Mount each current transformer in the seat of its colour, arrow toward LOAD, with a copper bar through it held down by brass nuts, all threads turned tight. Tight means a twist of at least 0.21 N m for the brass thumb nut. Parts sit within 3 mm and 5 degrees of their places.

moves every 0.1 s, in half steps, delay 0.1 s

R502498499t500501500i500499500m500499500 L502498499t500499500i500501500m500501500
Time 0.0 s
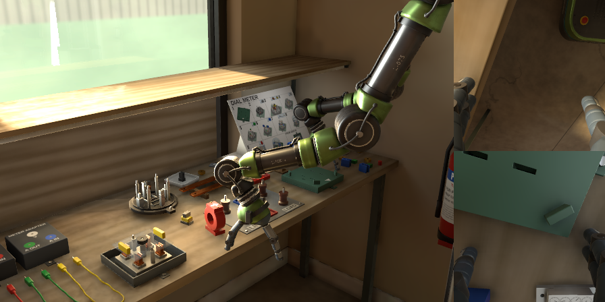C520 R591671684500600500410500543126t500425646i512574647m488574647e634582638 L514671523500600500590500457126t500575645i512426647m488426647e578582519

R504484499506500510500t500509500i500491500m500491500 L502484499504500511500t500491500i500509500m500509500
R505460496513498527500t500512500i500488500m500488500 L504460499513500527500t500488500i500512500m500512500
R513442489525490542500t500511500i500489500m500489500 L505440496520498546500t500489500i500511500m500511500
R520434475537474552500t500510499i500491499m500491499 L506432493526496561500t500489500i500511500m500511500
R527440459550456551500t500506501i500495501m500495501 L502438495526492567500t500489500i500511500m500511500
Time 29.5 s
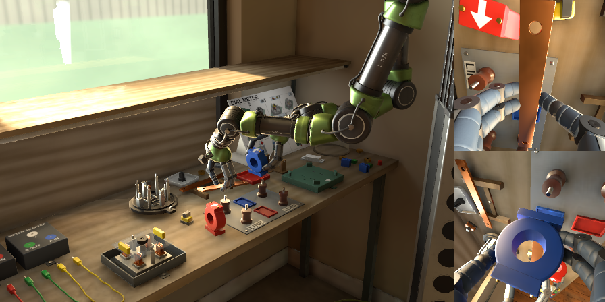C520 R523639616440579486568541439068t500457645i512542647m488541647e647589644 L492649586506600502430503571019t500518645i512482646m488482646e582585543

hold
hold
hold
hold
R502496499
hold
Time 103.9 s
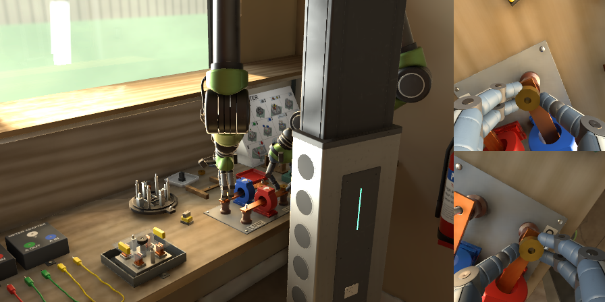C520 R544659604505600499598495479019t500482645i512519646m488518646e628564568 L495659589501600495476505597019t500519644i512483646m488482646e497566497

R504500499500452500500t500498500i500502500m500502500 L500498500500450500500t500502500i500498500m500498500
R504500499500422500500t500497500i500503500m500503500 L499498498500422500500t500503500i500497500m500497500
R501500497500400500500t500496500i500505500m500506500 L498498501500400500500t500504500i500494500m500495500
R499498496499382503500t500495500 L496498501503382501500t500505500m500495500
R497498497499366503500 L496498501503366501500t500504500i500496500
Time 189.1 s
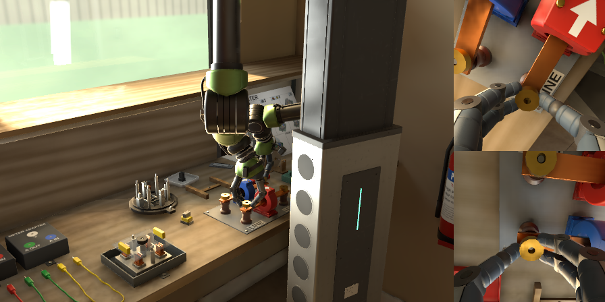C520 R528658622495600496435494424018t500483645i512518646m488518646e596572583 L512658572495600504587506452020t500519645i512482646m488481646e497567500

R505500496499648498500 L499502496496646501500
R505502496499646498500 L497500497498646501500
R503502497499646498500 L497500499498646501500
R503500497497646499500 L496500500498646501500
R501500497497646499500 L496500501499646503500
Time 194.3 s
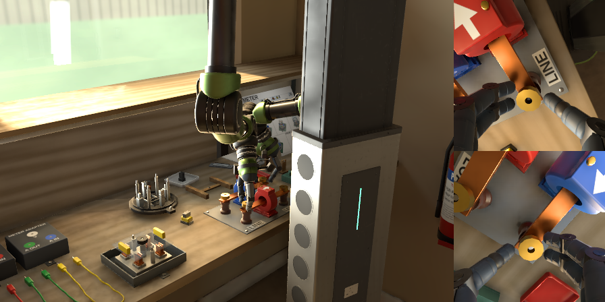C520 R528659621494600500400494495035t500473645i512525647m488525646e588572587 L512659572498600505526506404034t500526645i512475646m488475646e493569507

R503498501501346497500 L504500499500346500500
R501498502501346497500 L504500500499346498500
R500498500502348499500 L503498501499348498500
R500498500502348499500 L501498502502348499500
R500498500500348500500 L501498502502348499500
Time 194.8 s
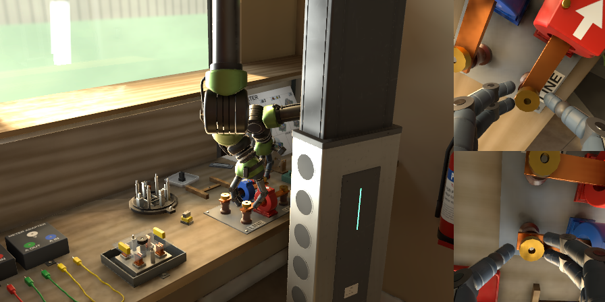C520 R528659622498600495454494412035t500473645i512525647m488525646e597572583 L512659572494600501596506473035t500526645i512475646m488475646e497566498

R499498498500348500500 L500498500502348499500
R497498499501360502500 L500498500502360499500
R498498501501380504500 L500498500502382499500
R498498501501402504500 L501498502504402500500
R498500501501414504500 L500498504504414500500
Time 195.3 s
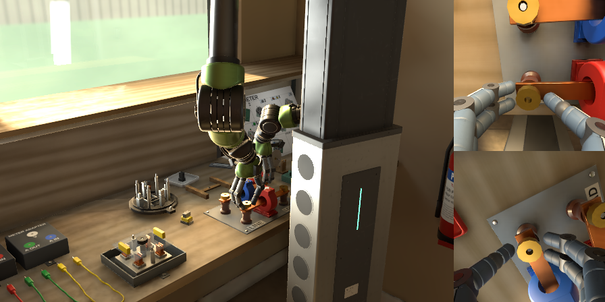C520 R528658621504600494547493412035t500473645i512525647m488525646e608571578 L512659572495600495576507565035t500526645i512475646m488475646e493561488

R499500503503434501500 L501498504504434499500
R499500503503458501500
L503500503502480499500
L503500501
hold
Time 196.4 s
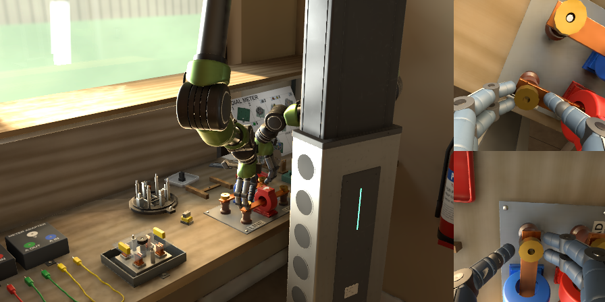C520 R527658622505600497579495440033t500474645i512524647m488524646e610570576 L512658573497600495543505590033t500526645i512476646m488476646e485560487

R502500499500504500500t500504500i500495500m500495500 L502500499500502500500t500496500i500505500m500504500
Rt500504500i500495500m500495500 Lt500496500i500499500m500504500
R500498500500506500500t500504500i500495500m500495500 L502500499500506500500t500496500i500499500m500499500
R502500499500524500500t500505499i500496499m500496499 L502500499500526500500t500496500
R503500501500548500500t500516493i500488495m500488495 L501500497498550501500t500499500i500502500m500501500
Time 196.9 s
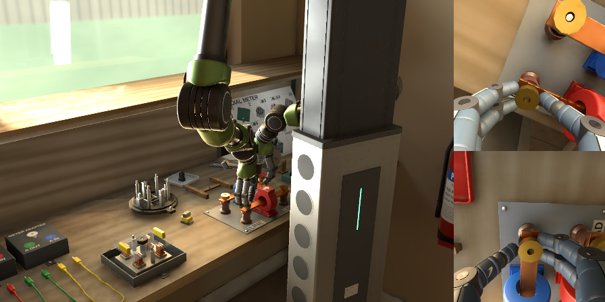C520 R528658621505600497578495438023t500479646i512518647m488519647e610570576 L512658572497600495544505590024t500520645i512478647m488480647e485560487

R503500501500576500500t500527487i500480491m500479491 L501500497498576501500t500490496i500510497m500510497
R503500501501594502500t500529485i500478490m500478490 L503500497500594500500t500479490i500519494m500519494
R503498501501610502500m500476490 L506500498501610497500t500471484i500522490m500523490
R503498501503626501500 L505498496501626497500i500519492m500522491
R500498500502640499500i500481492 L503498497500640496500t500472485i500520492m500523491
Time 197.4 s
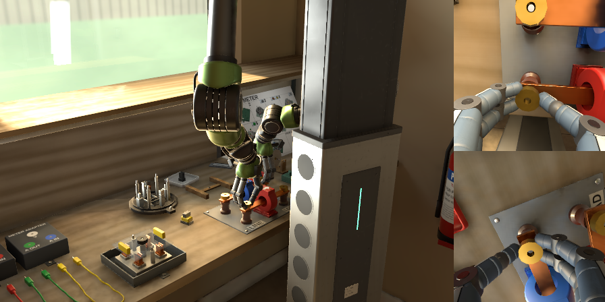C520 R528659622503600494542494409018t500482644i512515645m488518646e608571578 L512659572494600496580507559018t500517644i512483646m488481646e493561488

R501498502502650499500t500523490i500484494m500479491 L502498495499648496500t500474487i500519492m500522491
R501498502502652499500t500520492i500486495m500481492 L500498496499652496500
R503498501502654499500t500522490i500484493m500478491 L500498496497654499500t500473486i500520492m500523491
R502498499502652499500t500524488i500480491m500475489 L499498496497654499500t500474487i500519492m500522491
R500498500501654497500t500525487m500474488 L499498496497652499500
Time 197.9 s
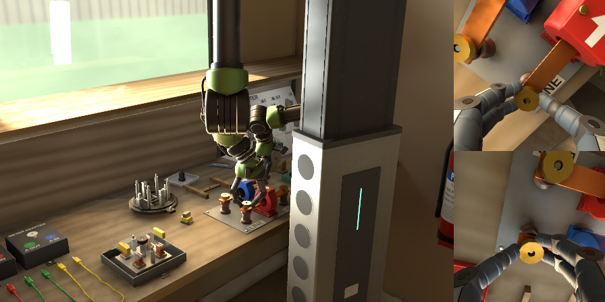C520 R529659621497600495448494415018t500482644i512516646m488519647e598572583 L512659572494600502594506467018t500517644i512483646m488481646e497566498

R501498502501652497500i500479491 L497498497497652499500t500473486i500520492m500523491
R501498502501654497500t500525488 L497498497498652501500
R501498502499654498500 L497498499498652501500
R503498501499654498500 L496498500496652501500
R503498501497654499500 L496498501496652501500
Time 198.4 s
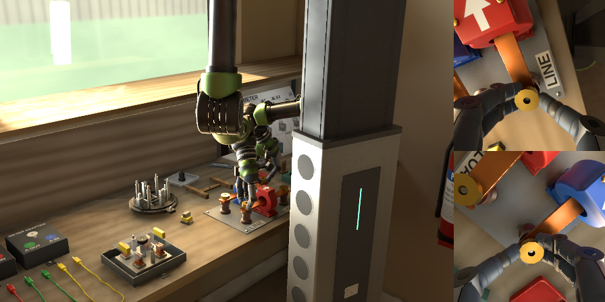C520 R528659620494600501400494500018t500483644i512516646m488519647e588572587 L512659571499600506520507402018t500517644i512483646m488481646e493569507

R503498501499654498500 L497498503499652503500
R503498501497654499500 L497498503499652503500
R503498501498654501500 L497498503499652503500
R503498501498654501500 L500498504499654503500
R504498500498654501500 L500498506501654502500
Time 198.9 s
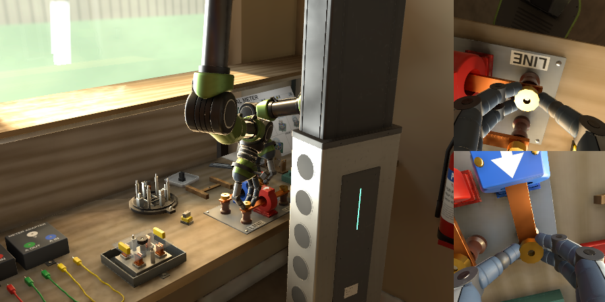C520 R527659620497600506448494585018t500482644i512515646m488519646e588571588 L511659571504600504427506432018t500517644i512483646m488481646e488569509

R504498500498656501500 L500498506501654502500
R504498500499656503500 L502498506501654502500
R504498500499656503500 L502498506501654502500
R504498500499656503500 L504498505501654502500
R504498500499656503500 L506498504503652501500
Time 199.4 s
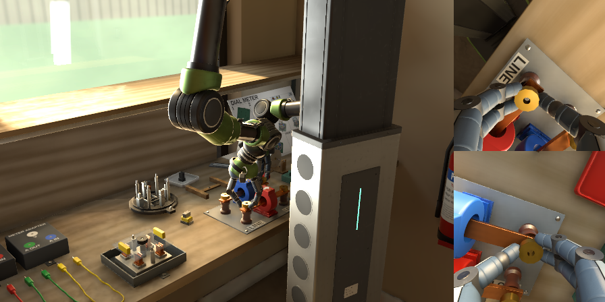C520 R527659621504600506546493589018t500482644i512515646m488519646e596572583 L511659572506600498404506527018t500517644i512483646m488481646e479566505

R506498500501656502500 L506498504502652499500
R504498499501648504500 L507498502502644499500
R506498498501628504500 L507498502502628499500
R504498499502610506500 L506498500503610501500
R503498497502594506500 L506498500504594500500
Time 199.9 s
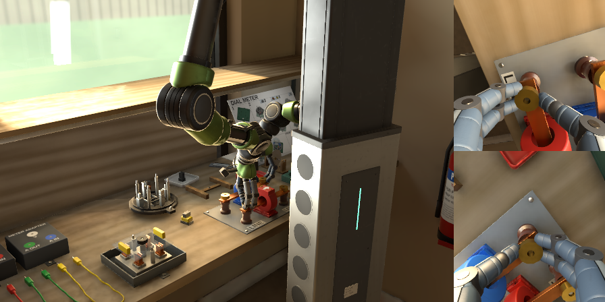C520 R527659622508600500599492509017t500482644i512515646m488518646e606571576 L511659572502600493470507595018t500517644i512483646m488481646e475562495

R501498497501570504500 L504496500504568500500
R501496497501542504500 L504496500504540499500
hold
Lt500474487m500524490
hold
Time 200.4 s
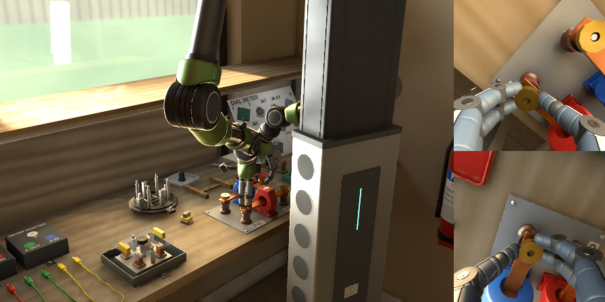C520 R528659622506600498594494466017t500482644i512515646m488518646e609570575 L512659573499600494514506599018t500517644i512483646m488481646e479560489

hold
Rt500522490i500484493m500478490 Lt500477490i500518493m500521492
R500498496501494502500t500510497i500493498m500490497 L502498499500494500500t500490496i500508497m500509497
R500498496500476500500t500499500i500501500m500501500 L502498499500474500500t500501500i500499500m500499500
R500498496500450500500t500498500i500502500m500502500 L502498499500450500500t500502500i500498500m500498500
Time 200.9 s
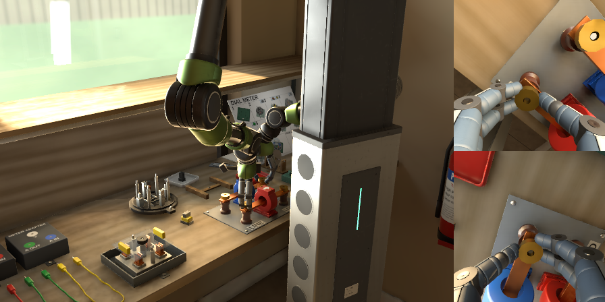C520 R528659622506600498594494466019t500481644i512515646m488519646e609570575 L512659572499600494514506599019t500518644i512482646m488481646e479560489

R500498496500422500500t500498500i500503500m500503500 L501498497500420500500t500503500i500497500m500498500
R500498494499400503500t500498500i500503500m500504500 L499498498502398499500t500503500i500497500m500497500
R500498496499382503500t500496500i500507500m500505500 L498498501503378501500t500505500i500495500m500496500
R499498496499366503500t500495500i500507500 L496498501503364501500t500505500
R499498496499356503500t500495500 L498498501503356503500t500505500
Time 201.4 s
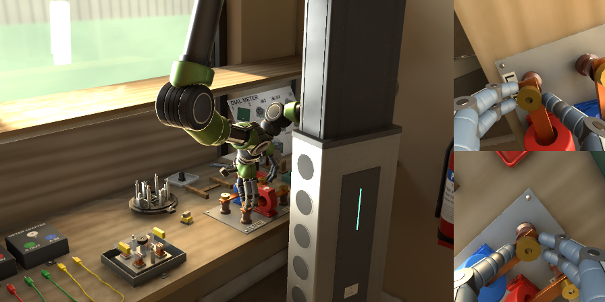C520 R528659621507600502597493523030t500475645i512521646m488524646e606571575 L511659572503600494457507590030t500524645i512477646m488476647e474562495

R499498498499350503500t500499500 L497498499501350504500t500502500m500499500
R501498497496348501500 L499498498501348502500m500499500
R502498499496346501500 L499498498499346503500
R504496499497346499500 L500498496498346501500
R504496499497346499500 L500498496498348501500
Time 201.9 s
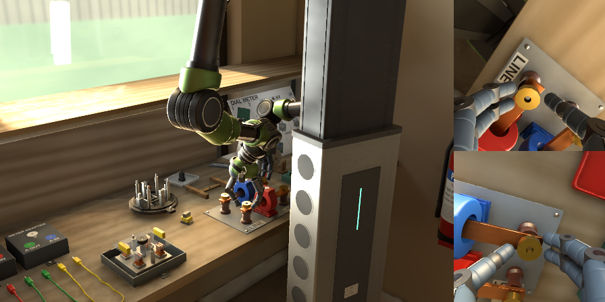C520 R528659621502600506532494594035t500473645i512525646m488525646e597572582 L511659572506600500401506512035t500527645i512475646m488475647e479566505

R504496499499348498500 L502500495498348501500
R504498499499348496500 L502500495498348501500
R504498499499348496500 L503498497498348501500
R504498499499348496500 L503498497498348501500
R502498499497348499500 L504498499498348501500
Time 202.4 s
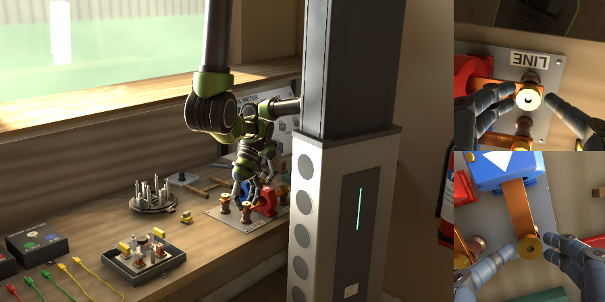C520 R529659621496600505435494576035t500473645i512525646m488525646e588572588 L511659572504600505439506421035t500527645i512475646m488475647e488569509

R502498499499348498500 L503498497498348501500
R503498501499348498500 L505498496498348501500
R503498501501348497500 L505498496498348501500
R503498501501348497500 L506498498500348500500
R503498501501346497500 L504498500500348500500
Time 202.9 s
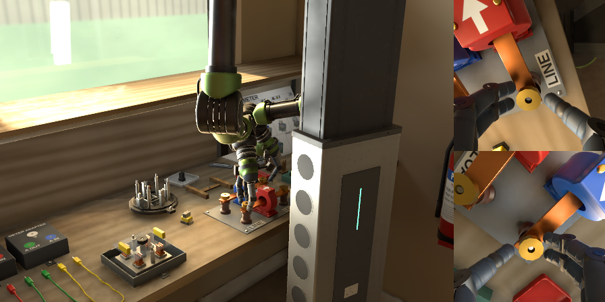C520 R528659621494600499401494484035t500473645i512525646m488525646e588572587 L512659571498600505536506407035t500527645i512475646m488475647e493569507

R503498501501346497500 L504498500500346500500
R501498502501346497500 L503498501500346500500
R500498500502348499500 L503498501502346499500
R500498500502348499500 L503500501502348499500
R500498500500348500500 L501498502502348499500
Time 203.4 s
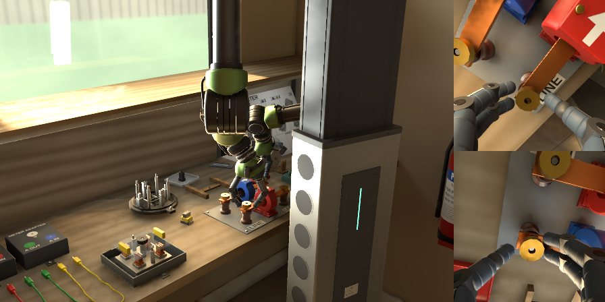C520 R528659622498600495463494407035t500473645i512525646m488525646e598572583 L512659572494600501598506483035t500527645i512475646m488475647e497566498

R499498498500348500500 L500498500502348499500
R498498501501360502500 L498498501502360499500
R498498501501380504500 L500498500504382499500
R498498501501402504500 L501498502504402499500
R498498501503414503500 L501498502504414500500
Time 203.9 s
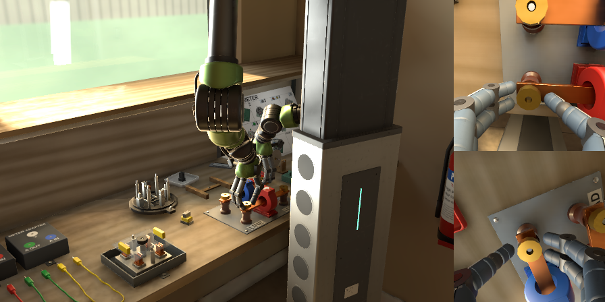C520 R528659621504600494553493416035t500473645i512525646m488525646e608571578 L512659572495600495571507570035t500527645i512475646m488475647e493561488

R498498501503434501500 L501498504504434499500
hold
R501500502501480502500
hold
L502500499
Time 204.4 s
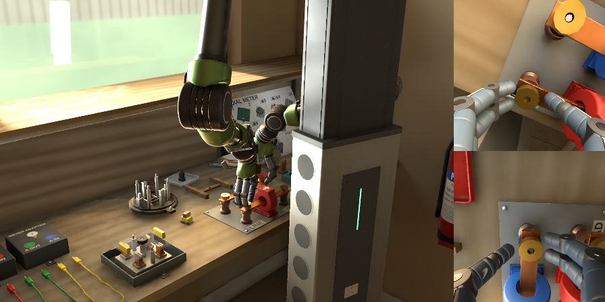C520 R527658622504600497579495439035t500473645i512525646m488525646e610570576 L512658573498600495544505590035t500527645i512475646m488475647e486560487

R502500499500500500500
hold
hold
Rt500499500 Lm500501500
R500498500t500504500i500496500m500495500 Lt500496500i500504500m500505500
R500498500500502500500
